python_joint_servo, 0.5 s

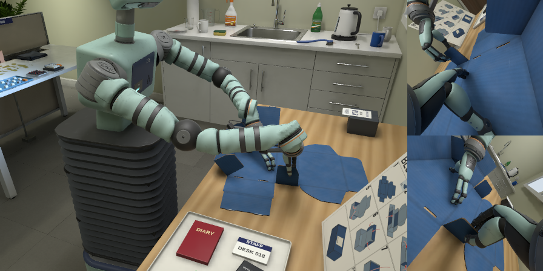R joints 69 17 -6 42 87 -99 -48, 659 -122 60, 14 0 -99, 8 100 1, 14, tips 13 25 105, 17 51 105, 4 52 105. L joints 65 31 -64 86 64 -59 38, 547 -7 -2, 2 -1 -100, -69 73 -2, 81, tips 13 31 89, 18 -110 89, 3 -111 91. Torso joints 208. Base. Camera 615 -1030 658, -23 85 -48, 97 26 -1
right.servo_j([1.197, 0.301, -0.108, 0.734, 1.522, -1.719, -0.830])
right.gripper.move(0.014)
right.move_thumb(0.013, 0.025, 0.105)
right.move_index(0.017, 0.051, 0.105)
right.move_middle(0.004, 0.052, 0.105)
left.servo_j([1.126, 0.545, -1.110, 1.496, 1.120, -1.024, 0.656])
left.gripper.move(0.081)
left.move_thumb(0.013, 0.031, 0.089)
left.move_index(0.018, -0.110, 0.089)
left.move_middle(0.003, -0.111, 0.091)
torso.move(0.208)
base.move(0.000, 0.000, 0.000)

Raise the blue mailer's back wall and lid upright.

right.servo_j([1.201, 0.302, -0.107, 0.719, 1.520, -1.714, -0.842])
right.gripper.move(0.000)
right.move_thumb(0.013, 0.034, 0.105)
right.move_index(0.017, 0.042, 0.106)
right.move_middle(0.004, 0.042, 0.105)
left.servo_j([1.127, 0.538, -1.118, 1.474, 1.136, -1.028, 0.644])
left.move_thumb(0.012, 0.029, 0.090)
left.move_middle(0.004, -0.098, 0.097)
